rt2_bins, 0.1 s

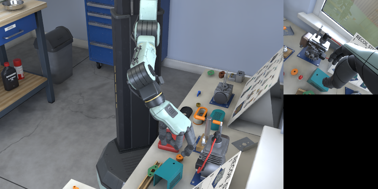R 718 -134 157, 0 0 -100, 78 62 0, 59, tips 19 16 149, 31 95 150, 8 95 150, -13 48 79. Camera 1486 -505 887, -80 27 -53, 31 95 0

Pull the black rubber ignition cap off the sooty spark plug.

0 124 140 142 128 128 141 167 128 130 128 128 125 128 128 125 128 128 128 128
